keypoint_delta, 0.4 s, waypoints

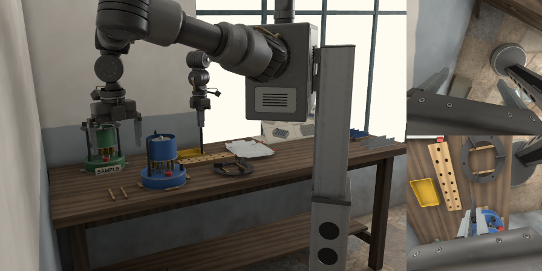R -23 354 1580, 0 100 0, 48 0 -88, 10. L -242 261 931, 0 100 0, 85 0 53, 110. Base. Camera 582, -1 25 97, 100 3 0

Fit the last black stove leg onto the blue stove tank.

R429489401510500493488500506 L500500500501499500501499500 B500500500
